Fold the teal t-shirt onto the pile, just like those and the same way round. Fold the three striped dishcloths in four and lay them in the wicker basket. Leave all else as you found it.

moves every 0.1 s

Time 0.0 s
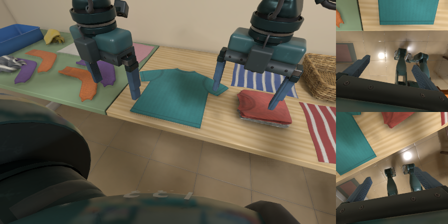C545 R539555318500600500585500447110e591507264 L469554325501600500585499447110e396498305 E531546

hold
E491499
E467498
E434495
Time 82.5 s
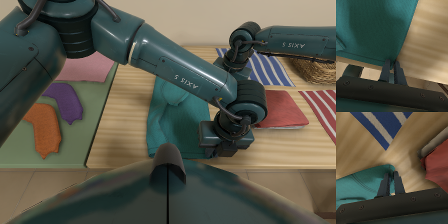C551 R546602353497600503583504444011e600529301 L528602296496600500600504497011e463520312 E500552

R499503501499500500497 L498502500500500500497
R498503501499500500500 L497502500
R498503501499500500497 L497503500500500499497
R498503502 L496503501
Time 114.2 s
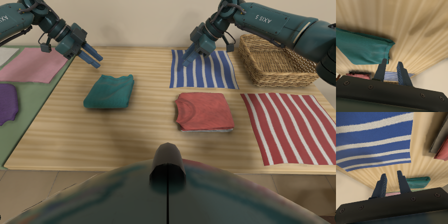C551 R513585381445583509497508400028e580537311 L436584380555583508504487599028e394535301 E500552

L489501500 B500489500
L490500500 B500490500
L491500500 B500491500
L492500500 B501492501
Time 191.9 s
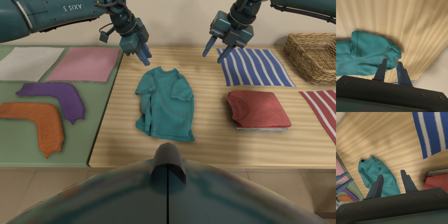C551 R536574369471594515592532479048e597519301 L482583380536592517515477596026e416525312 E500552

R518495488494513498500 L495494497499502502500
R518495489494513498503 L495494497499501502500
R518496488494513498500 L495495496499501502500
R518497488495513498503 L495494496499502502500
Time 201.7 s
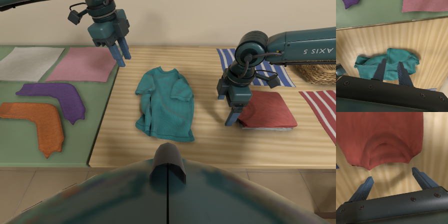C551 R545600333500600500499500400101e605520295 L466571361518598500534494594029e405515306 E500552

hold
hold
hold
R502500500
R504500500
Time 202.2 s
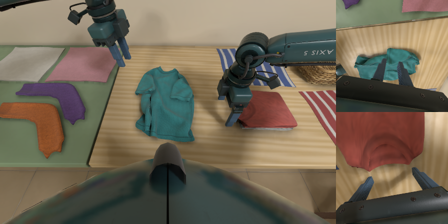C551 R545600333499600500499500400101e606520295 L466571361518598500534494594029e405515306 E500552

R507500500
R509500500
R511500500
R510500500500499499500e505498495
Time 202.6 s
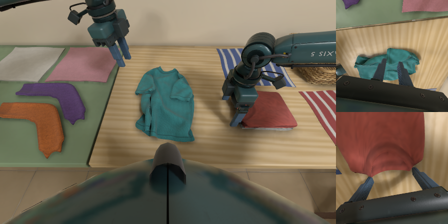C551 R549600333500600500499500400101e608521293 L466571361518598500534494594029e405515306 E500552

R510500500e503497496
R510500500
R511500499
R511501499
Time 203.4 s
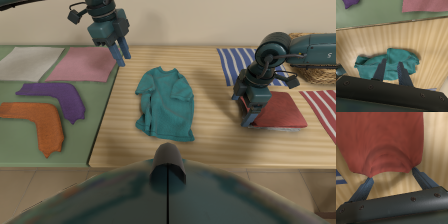C551 R557600333500600500500500400101e612520288 L466571361518598500534494594029e405515306 E500552

hold
hold
hold
R491500501
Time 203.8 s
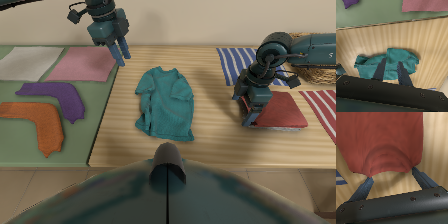C551 R558600333500600500500500400101e613520287 L466571361518598500534494594029e405515306 E500552

R481497501501500500493
R476487500
R476477500500501500486
R477469500
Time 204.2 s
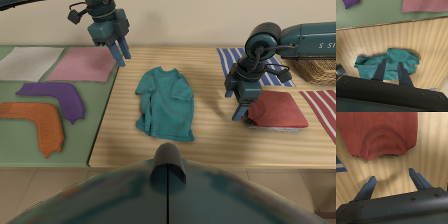C551 R548593333501600500499500400083e608518292 L466571361518598500534494594029e405515306 E500552

R476467502500500500480e485481508
R472469504
R466474506500500500475
R463482506500500501500
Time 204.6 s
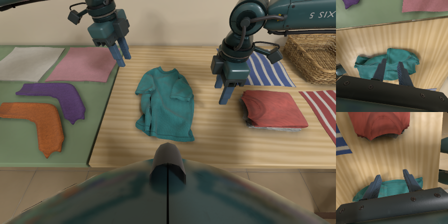C551 R535581335500600500500500400052e600511297 L466571361518598500534494594029e405515306 E500552

R461488507500501502481
R459494507500504504500
R459498507500506506492e474499514
R466500505500505506500
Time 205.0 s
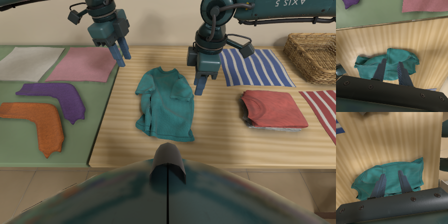C551 R518579338494600500494500400032e589510303 L466571361518598500534494594029e405515306 E500552

R475500504500504504500
R486501502
R496500501500501501500
R500500500
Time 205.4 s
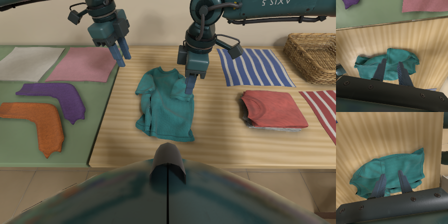C551 R513579338492600500491499400032e584510306 L466571361518598500534494594029e405515306 E500552

hold
L500500499
R502500496500499502500 L501501493499498499500
R503500491500499503500 L502501485499496498500
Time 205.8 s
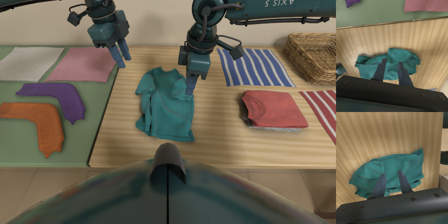C551 R514579337490599500492499400032e585510305 L466572359519598500532494595029e405515305 E500552

R505501484500499504500 L504503476499494498500
R505503479500498506500 L506505468499493497500
R506504478500498506500 L507506465498492496500
R505505478500498506500 L508507465498492496500
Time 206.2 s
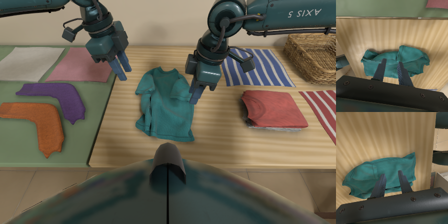C551 R516580329482598500494499400032e593512301 L468574345523597500521495598029e397515301 E500552

R504506479500498506500 L508508466498492496500
R503506479500498507500 L508510467498492496500e487499489
R503507480500498506500e516504490 L509511467498493496500e489500490
R502508480500498505500 L510512468498495497500
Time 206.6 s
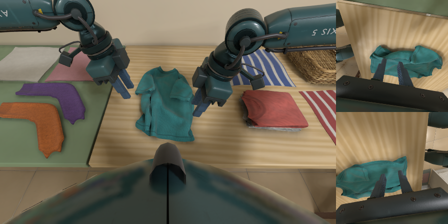C551 R517583320473596500497499400032e601514297 L472578331529596500510497599029e391515296 E500552

R501510481500498504500 L511514469498496497500
R501512481500499504500 L511516469498495498500
R500513481500499504500 L512517469499495498500
R500514482500499504500 L512517471499495497500
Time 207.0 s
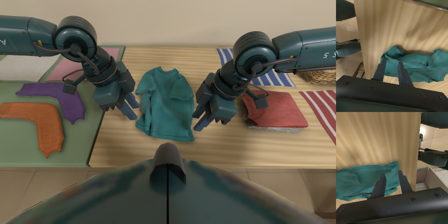C551 R517588312468595500499500400032e606517294 L477585317532595500503499600029e389517295 E500552

R499512486500499503500 L510515477499496498500
R499509490500499502500 L507511484499498499500
R500505495 L504506492499499499500
hold
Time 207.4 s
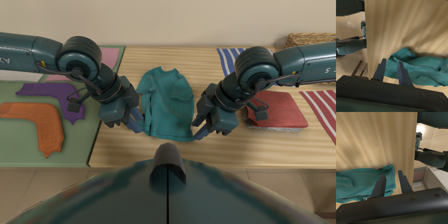C551 R517591308465594500500500400032e607520293 L479589311534594500500500600029e390519296 E500552

R500500500
hold
hold
R498502501501500499500 L502503502501500501500
R497505501502500499500 L504506503e506496505
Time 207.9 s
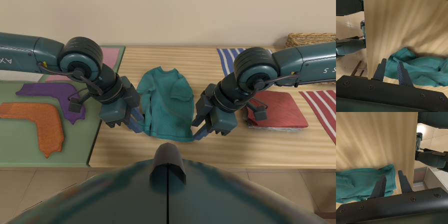C551 R517592309466594501500501400032e607520294 L480589312533594500500500600029e390519296 E500552

R497508501503500498500 L505509504502500501500e509499507
R497509501503500498500 L505510505502500502500e509501508
R497510502503500498500 L503512504502501502500e508503507
R498511502 L502512503502501502500
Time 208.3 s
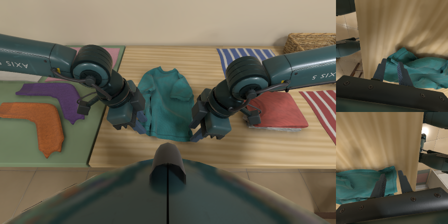C551 R515596309469595504500505400032e604520296 L481594314531595502501497600029e394519299 E500552

R499511501501501499500 L501512502
R499510500 L501512502
R499509500e497501503 L501511501
R499508500 L500509501
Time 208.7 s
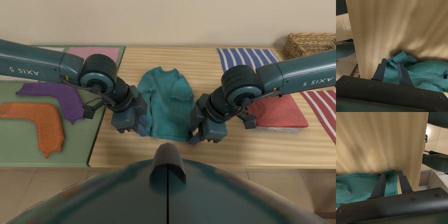C551 R515600309469595505499505400032e602522298 L482599314531595503501497600029e395521301 E500552

L500505500
R500502500
hold
hold
L499500501500499500496
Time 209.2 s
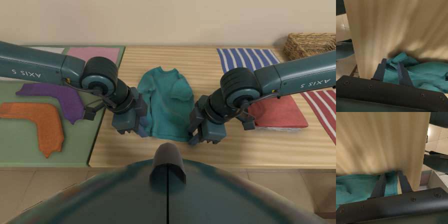C551 R515601309469595505499505400032e602523298 L482600314531595503501497600029e396522301 E500552

L499500502500499499492
hold
L500500502500500500495
L500500502
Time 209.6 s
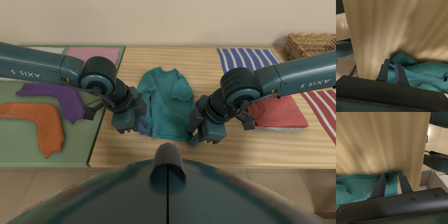C551 R515601309469595505499505400032e602523298 L482600315531595503500497600016e395522301 E500552

L500500503500500500494
hold
L500500502500500500497
L501500502
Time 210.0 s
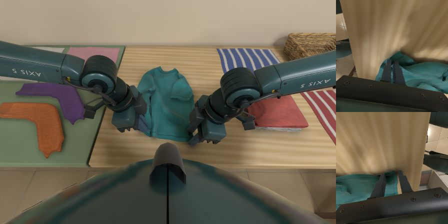C551 R515601309469595505499505400032e602523298 L482600316531595503500496600005e395522301 E500552

L501500502500500500497
L500501502
L500500502
L500500502
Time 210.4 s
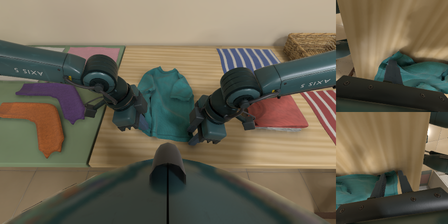C551 R515601309469595505499505400032e602523298 L482600317531595503500496600000e396522301 E500552

L500500502
hold
hold
hold
R500501500
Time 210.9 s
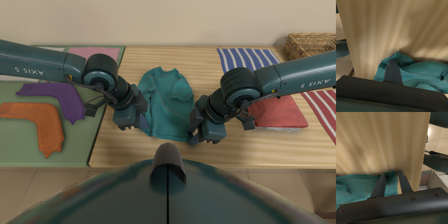C551 R515601309469595505499505400032e602523298 L482600317531595503500496600000e396522301 E500552

R500503500
R500505500
R499505500
R499505500
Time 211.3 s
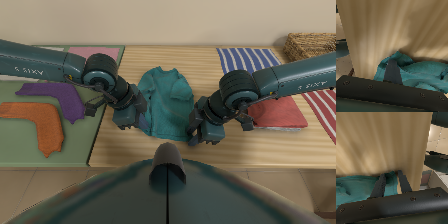C551 R515602309469595505500505400032e602523299 L482600317531595503500496600000e396522301 E500552

R499504500
hold
R499503500
R500502500
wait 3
R500502500500500500494
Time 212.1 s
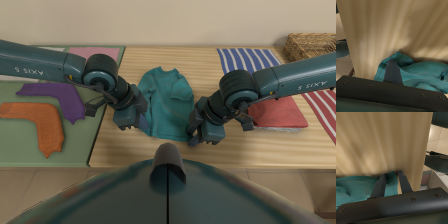C551 R515602309469595505500505400032e602523299 L482600317531595503500496600000e396522301 E500552

R500502501
R500502503501500500491
R499502504
R499502503500500500493
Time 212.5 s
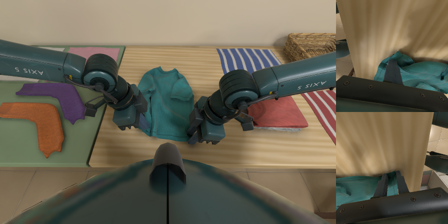C551 R515602310469595505500505400022e602524299 L482600317531595503500496600000e396522302 E500552

R499502504
R500501504500500500497
R500502504
R500502503501500500496
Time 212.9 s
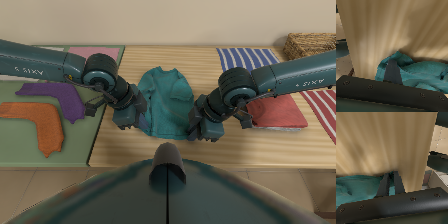C551 R515602311469595505500505400013e601524299 L482600317531595503500496600000e396522301 E500552

R500502503
R500502502500500500497
R500502503
hold
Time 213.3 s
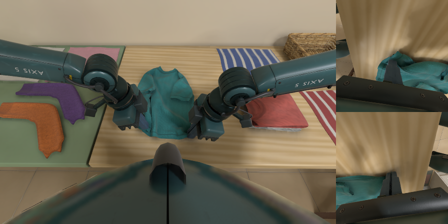C551 R515603312469595506500506400002e601524299 L482600317531595503500496600000e396522301 E500552

R499502501
hold
hold
R500502500
hold
hold
hold
hold
hold
hold
hold
hold
hold
hold
hold
R500503500
hold
R500502500
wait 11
R500503500
hold
R500502500
hold
hold
hold
hold
hold
hold
hold
hold
hold
hold
R500503500
hold
R500502500
hold
hold
hold
hold
hold
hold
hold
hold
hold
hold
R502499499 L500500499500500501507
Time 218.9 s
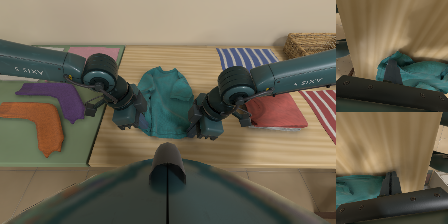C551 R514603313469595506500506400002e601524299 L482600317531595503500496600000e396522301 E500552

R505496497 L501500498499500502511
R507494495499500500500 L502500497498500502500
R509494495 L502500497498500503510
R510496495 L501501497498500503500
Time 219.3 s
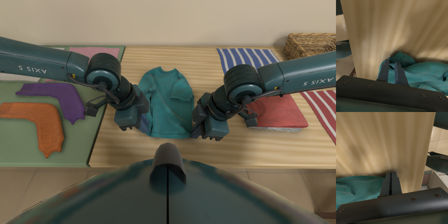C551 R517600311469595505500505400002e604523297 L482600316528596501500498600018e398522303 E500552

R510499494 L502501496499500503508
R511500494 L501502496499500503500
R512500494 L501502496500500504504
R511500494 L501502496500500503500
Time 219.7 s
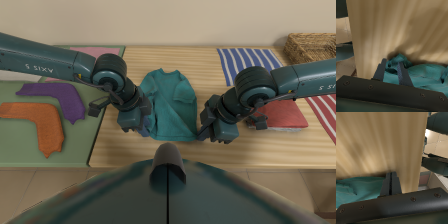C551 R522600308469595505499505400002e609523292 L483600315523597500500500600030e401521304 E500552

R509500495 L501502496500500503500
R505500497
hold
hold
hold
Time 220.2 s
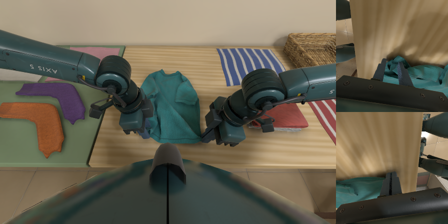C551 R524600307469595505500505400002e611523290 L483601314521598500500500600030e402520305 E500552

L499500500
L497500500
L493501500
L491502500
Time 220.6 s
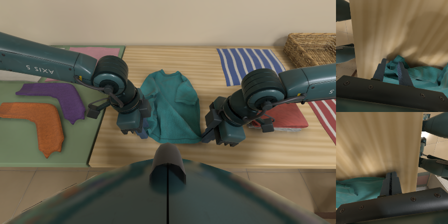C551 R524600307469595505500505400002e611523290 L481601314521598500500500600030e401521304 E500552

L490502500
L490501500
L489501500
L489501500
